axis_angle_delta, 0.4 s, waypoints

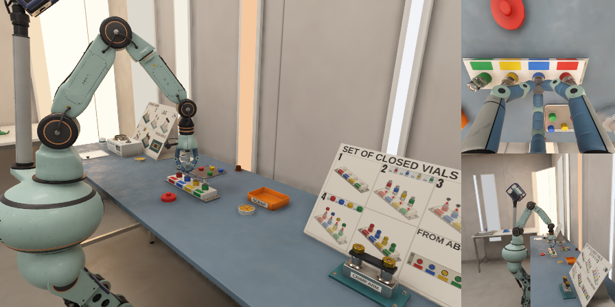R 370 -193 80, -1 0 -100, 59 81 0, 13, tips 0 -14 146, 13 7 146, -13 8 146. Base. Camera -399 -1100 491, 72 63 -28, 66 -75 2

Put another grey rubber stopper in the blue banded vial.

position: 0.0 0.0 -0.4; gripper: 0.0; thumb: 0.0 0.9 -0.4; index: -0.9 -0.6 -0.5; middle: 0.9 -0.6 -0.5
base: 0.0 0.0 0.0
